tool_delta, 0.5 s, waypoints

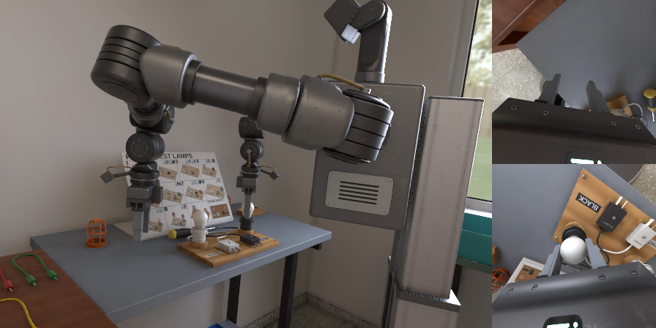R 31 301 1137, 0 100 0, -3 0 -100, 43. L -232 287 789, 0 100 0, -3 0 100, 50. Base. Camera 403, 1 12 99, 100 -9 0

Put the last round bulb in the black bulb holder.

R500500500500500499515 L500500500500500500500 B500500500
